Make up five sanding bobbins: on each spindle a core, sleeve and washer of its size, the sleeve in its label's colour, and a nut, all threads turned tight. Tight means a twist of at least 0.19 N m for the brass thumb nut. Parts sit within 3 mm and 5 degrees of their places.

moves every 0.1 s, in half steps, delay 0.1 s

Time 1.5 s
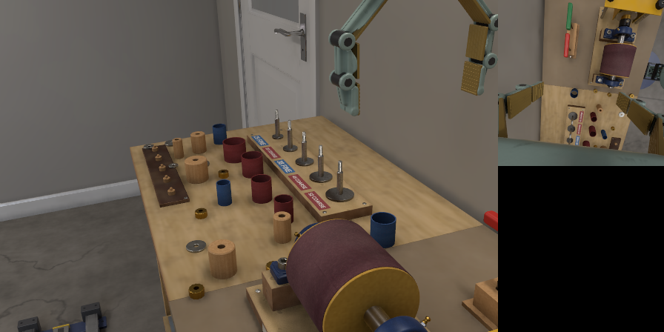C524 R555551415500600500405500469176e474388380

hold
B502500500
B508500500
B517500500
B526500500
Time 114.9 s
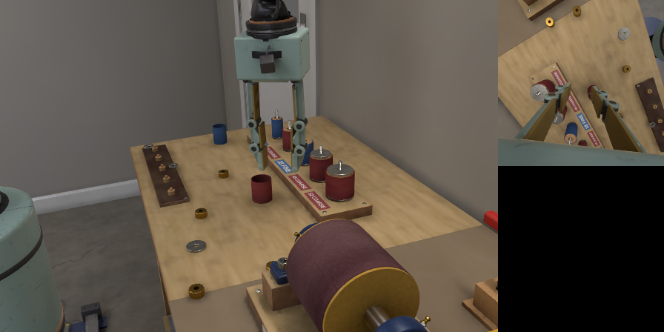C524 R506596472502600501404501529054e432417461

R418512431
R418512431
R418512429
R418510429
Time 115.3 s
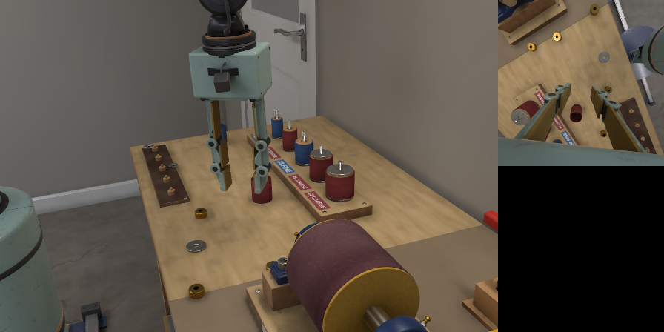C524 R488598457502600501404501529054e424413453

R425510436
R437508447
R455506460
R472504476
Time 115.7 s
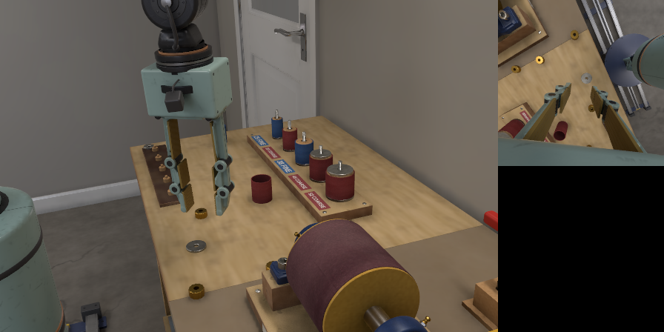C524 R473600444502600502404501529054e418410446

R490502490
hold
R500502500
hold
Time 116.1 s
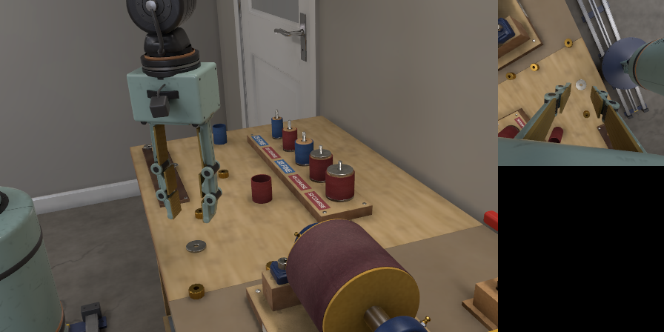C524 R471600441500600500404500529054e418410446

hold
hold
R500516500
R500534500
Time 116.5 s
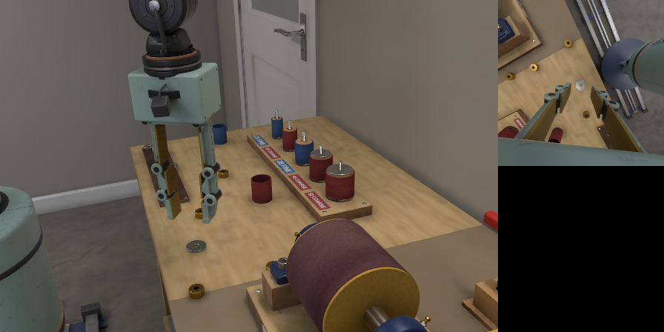C524 R471601441500600500404500529054e420411446

R502550500
R500554502
R500550502
R500540502
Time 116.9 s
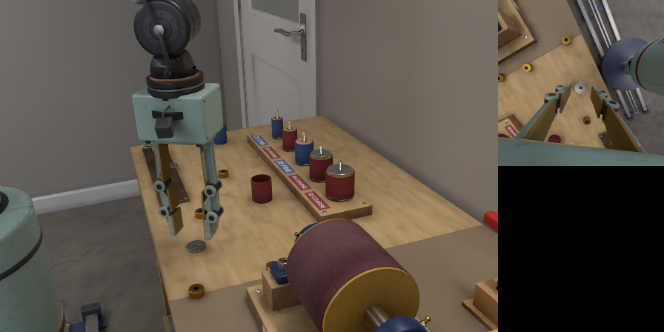C524 R471612442499600500404499529054e432417445

R500524500
R500514500
hold
hold
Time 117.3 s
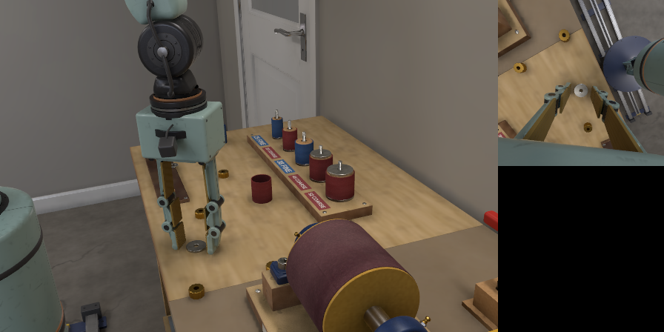C524 R471616442500600500404500529054e436419445

R500502500500500500490
R500502500500500500490
R500502500500500500490
R500502500500500500480
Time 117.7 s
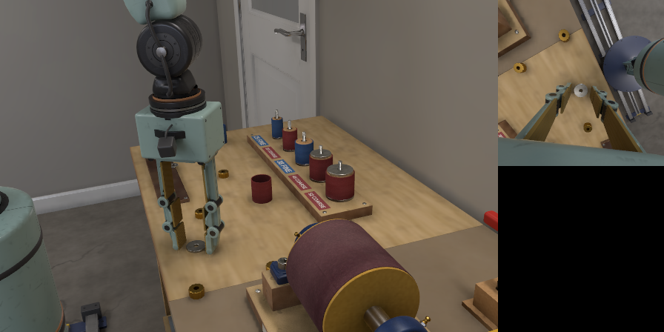C524 R471616442500600500404500529044e436419445

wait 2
R500502500
hold
R500498500500500500494
R500482500
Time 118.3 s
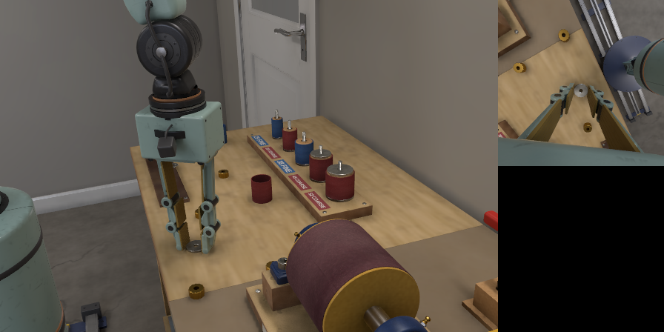C524 R471616442500600500404500529036e436419445

R502460502
R509442514
R522436531
R541448553
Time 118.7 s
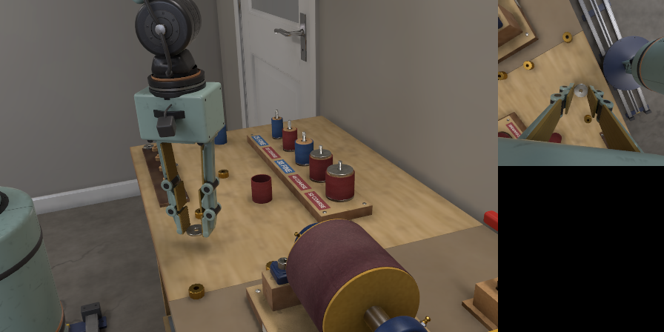C524 R473605445500600500404501529036e424413448

R555468574
R565482584
R564482586
R563484586
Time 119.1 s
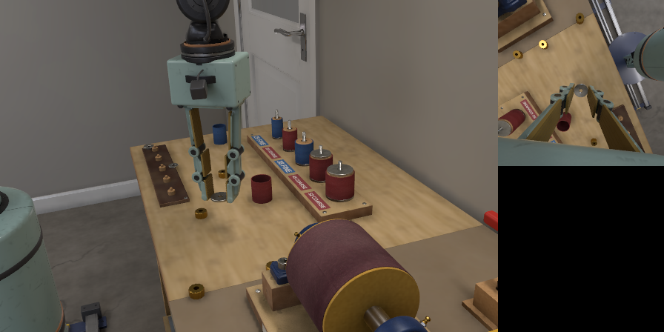C524 R485599462499600498404500529036e425413458

R563486586
R564484586
R564484586
R564486586
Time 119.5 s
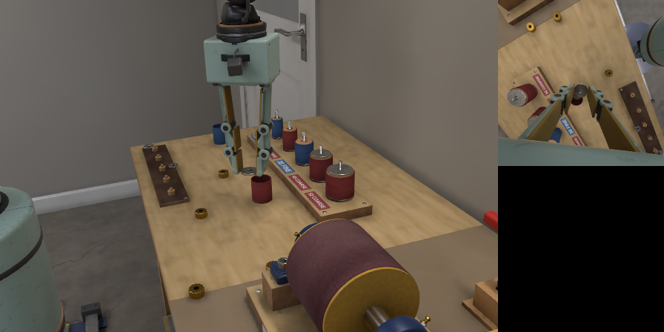C524 R499595481499600498404500529036e430416468

R564486586
R563484586
R563484586
R564486586
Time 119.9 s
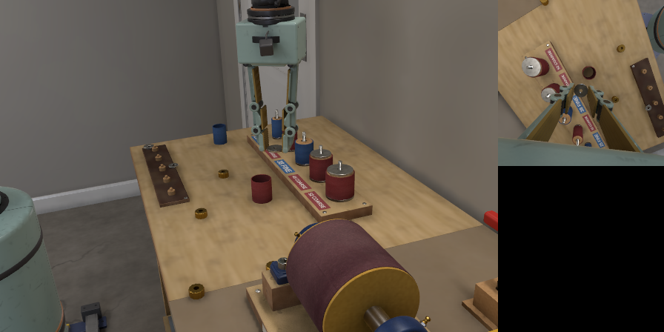C524 R512591499499600498404499529036e436421477

R563490582
R553494572
R544500558
R528504536
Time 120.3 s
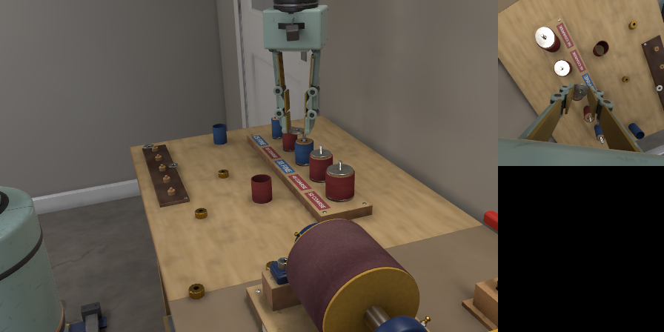C524 R524590515499600499404499529036e442427485

R517504518
R507502505
hold
hold
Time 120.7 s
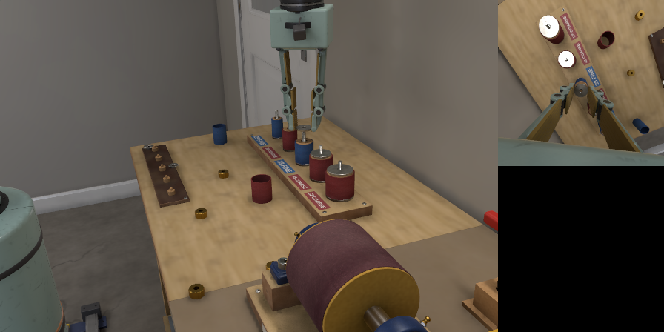C524 R526590518500600500404500529036e444427486

hold
hold
R500502500
R498506500
R498510500
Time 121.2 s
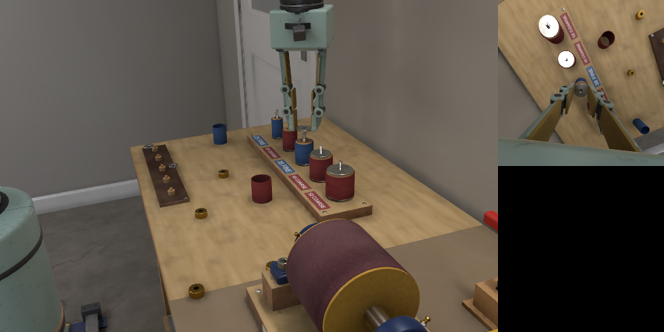C524 R526591518500600500404500529036e444428486

R500512500
R500512500
R500510500
R500510500
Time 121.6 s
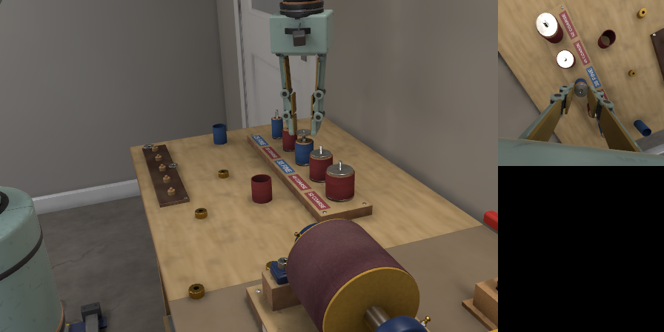C524 R526593517500600500404500529036e445429486

R500510500
R500510500
R500510500
R500510500
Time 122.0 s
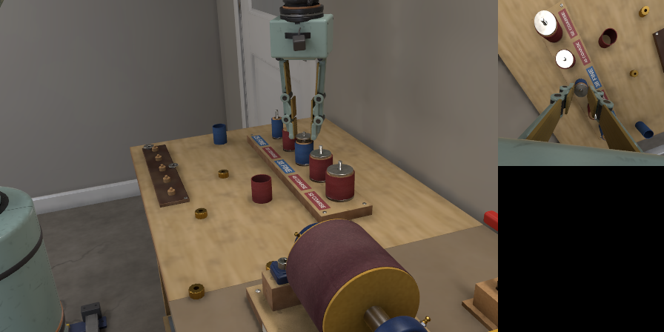C524 R526596517500600500404500529036e446430487

R500510500
R500506500
hold
hold
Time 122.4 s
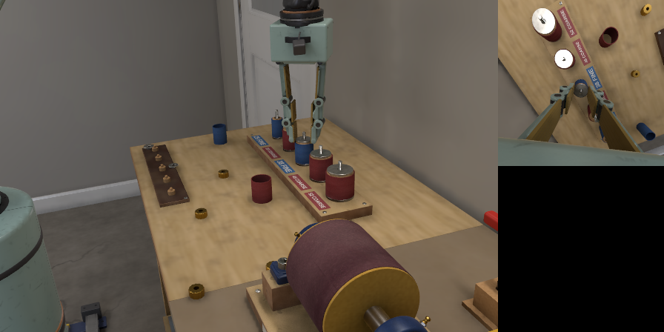C524 R525597517500600500404500529036e447430487

R500500500500500500511
hold
hold
hold
hold
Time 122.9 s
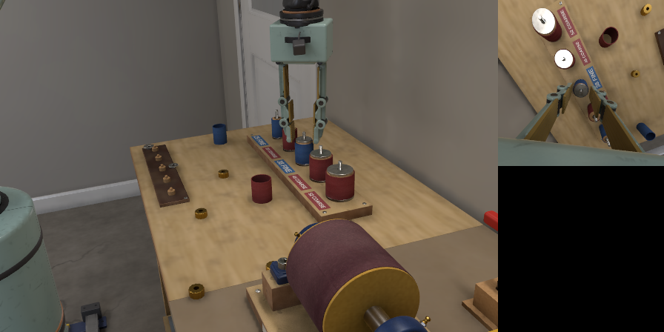C524 R525597517500600500404500529047e447430487

hold
R500490500
R500470500
R482458509500498500500
R453464521500496500500
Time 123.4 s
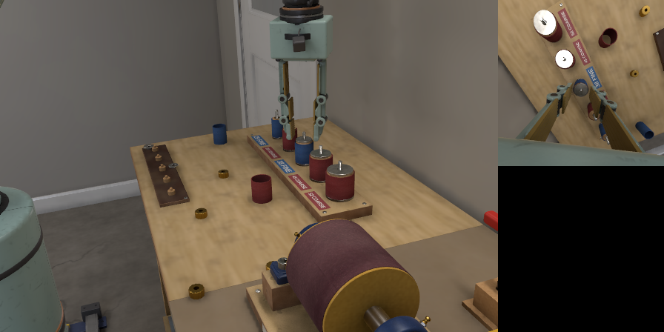C524 R525593518500600500404500529047e443427486

R428480533500490500500
R415496540500482500500
R406508545500476502500
R404512544499476504500
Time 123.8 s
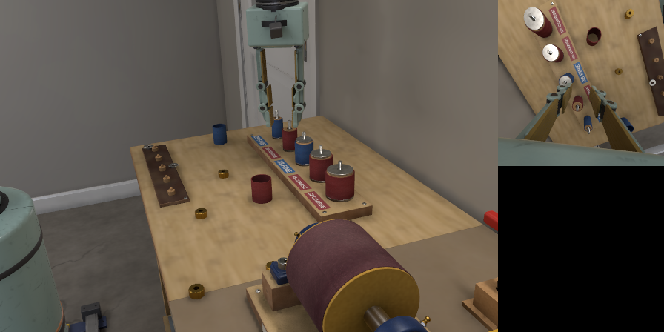C524 R509590525501600500402501519047e431421490

R404512544500476502500
R404512544502476502500
R404512544501474504500
R406512543501474504500
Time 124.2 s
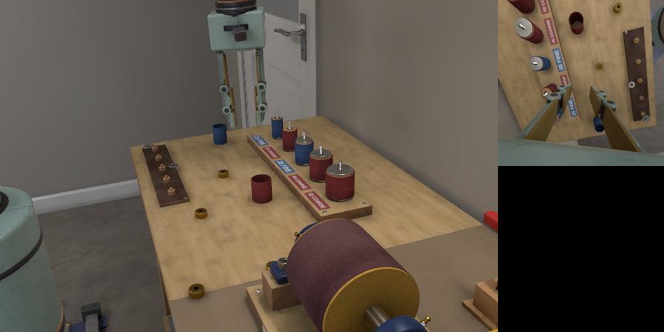C524 R488592535502600500400502500047e420417495

R404514544501476504500
R404512544501476504500
R404512544501476504500
R404512544501476504500
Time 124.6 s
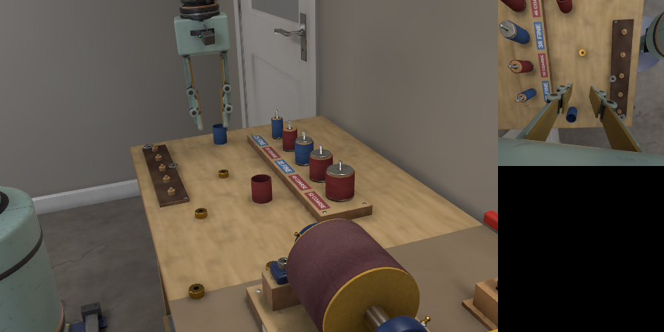C524 R466595544502600499402502481047e410415500

R406514545501476504500
R406512545501476506500
R406512545503476507500
R406514545503476505500
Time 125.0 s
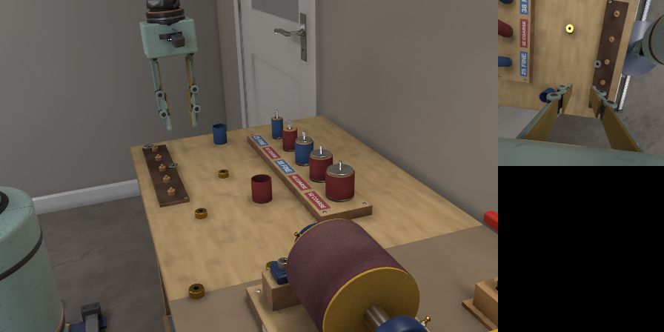C524 R445598553502600499407501464047e401414507

R412512542503480505500
R426508534
R448506524501496504500
R471504515
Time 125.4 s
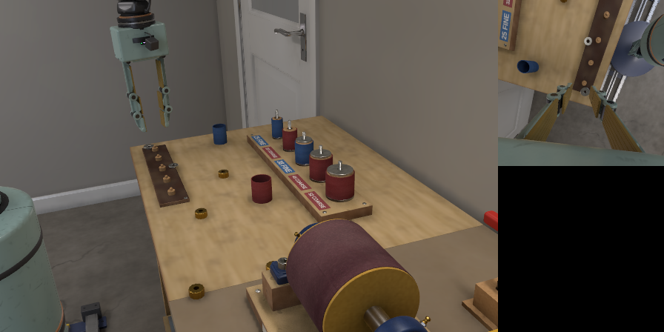C524 R428600561502600499412501453047e393414512

R489502506
R496500501
hold
R502502500502500502500
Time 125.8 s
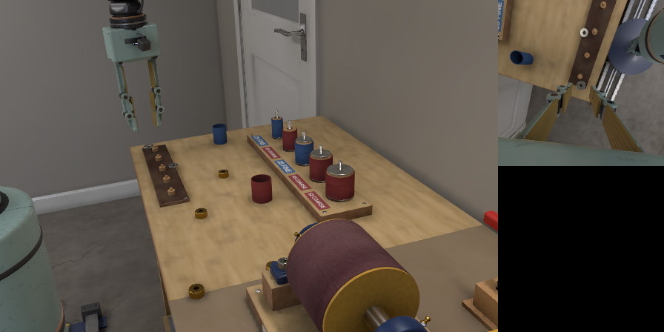C524 R425600563501600499412500452047e393414512

hold
R500500500
hold
hold
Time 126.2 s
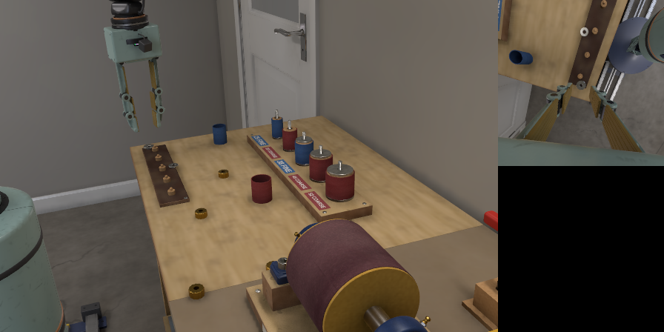C524 R425600563500600500412500452047e393414512

hold
R500498500500490502500
R500498502499478504500
R500498502499470506500
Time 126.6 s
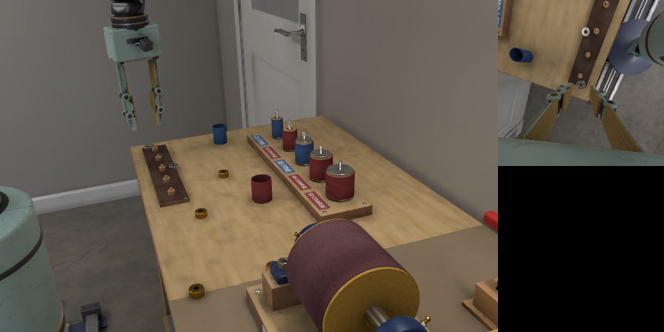C524 R425600563499600500416499445047e394414512

R500500502501468506500
R500500500501472506500
R500500500501474504500
R500500502501472504500
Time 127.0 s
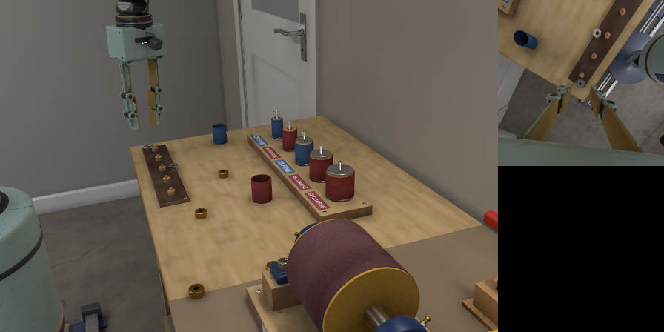C524 R425600563495600499431496428047e396415512

R500498500501472504500
R500500500501470506500
R498500500501470506500
R500500502501476504500
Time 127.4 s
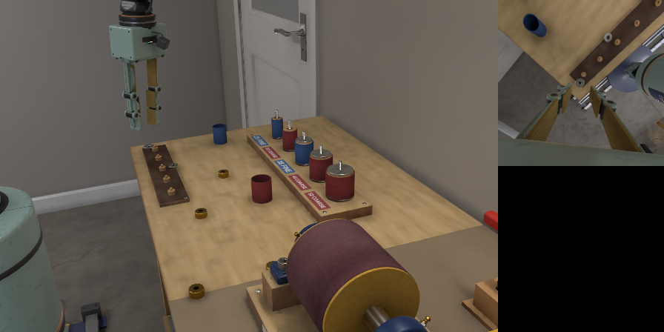C524 R425600563491600498449494414047e397415513

R498496502502486502500
R500498502502494502500
hold
R502500500500500500500
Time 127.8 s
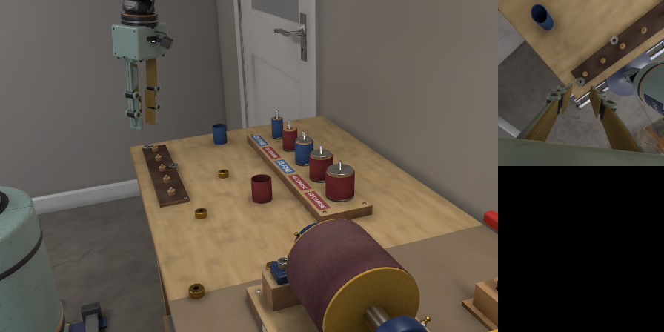C524 R424600563489599498456494411047e398416513

R500500500
hold
hold
hold
R503514496500508490500
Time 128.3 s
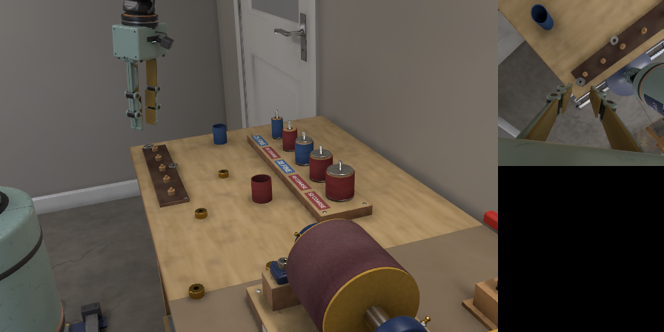C524 R424600563490599498456494411047e398416513

R503530495502514482500
R500542498503512484500
R500548498502508490500
R500548500
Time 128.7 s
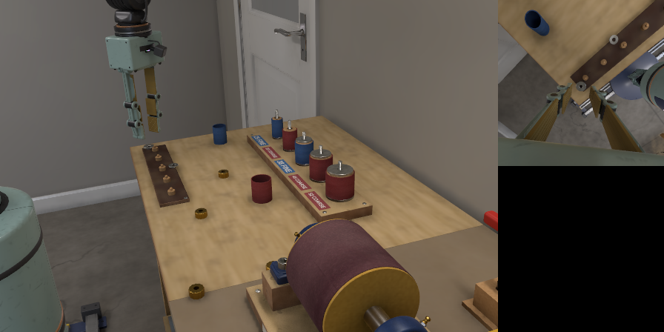C524 R425608563499600500448500415047e398418518

R500540500
R500526498
R498514498
R500506500
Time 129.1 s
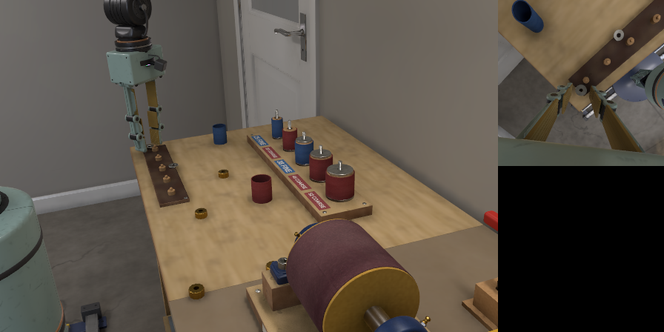C524 R425614562500600500448500415047e401421523

hold
hold
R500502500500500500490
R500502500500500500490
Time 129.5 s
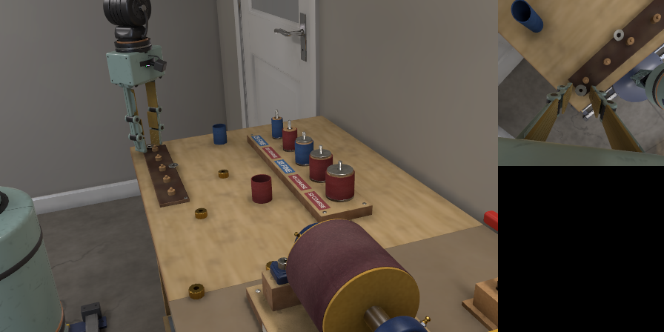C524 R425614562500600500447500415047e400421524

R500502500500500500490
R500502500500500500490
R500502500502500500490
R500502498502500500490
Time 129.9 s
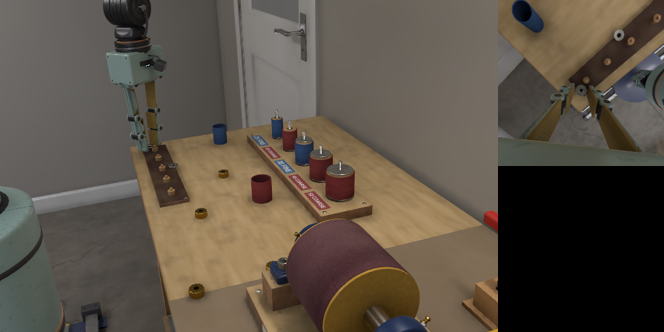C524 R425615563500600500448500415030e400421524

R500502500500500500494
hold
R500490500
R500470500
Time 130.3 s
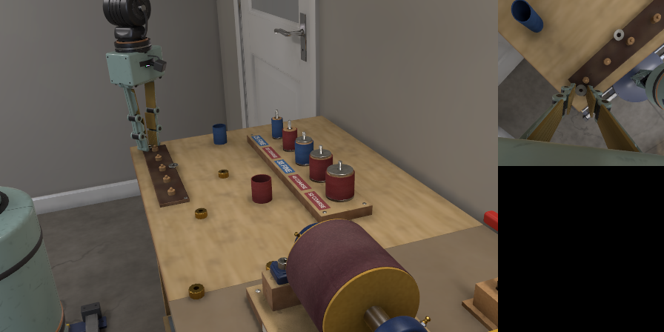C524 R425614563500600500448500415030e400421523

R515452497
R539444489
R565450482
R586466476
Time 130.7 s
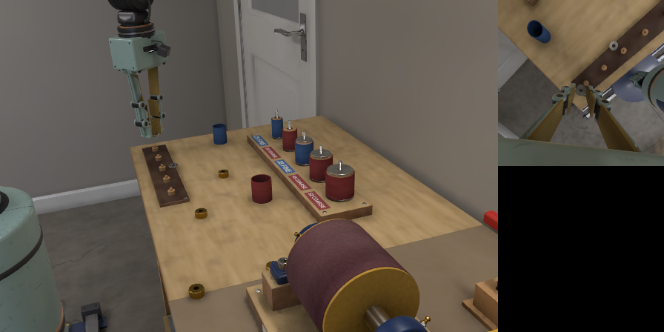C524 R433603560500600501448500415030e399416512

R601480475498500500500
R603484474
R603484472
R605486472
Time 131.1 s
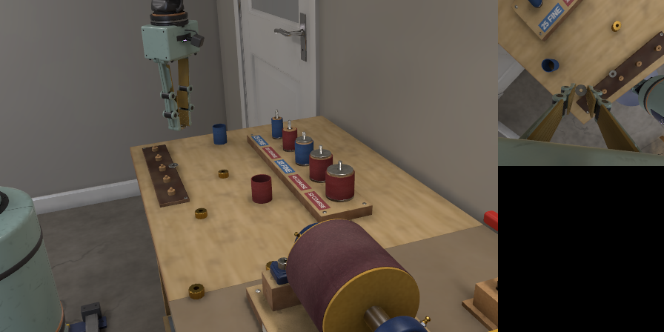C524 R454598555498600501448499415030e409417506

R605486474
R603486474
R602486471
R603486472
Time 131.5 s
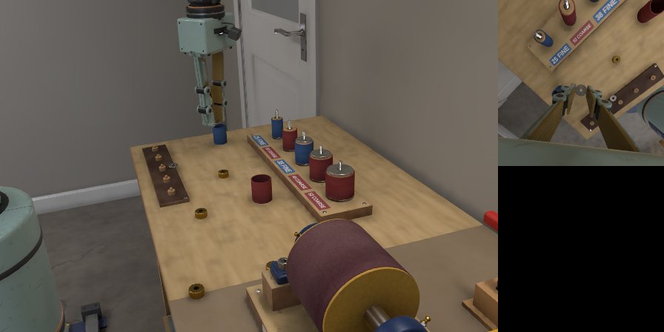C524 R477595549498600500448499415030e420419502

R603484472
R603486472
R603486474
R603486474
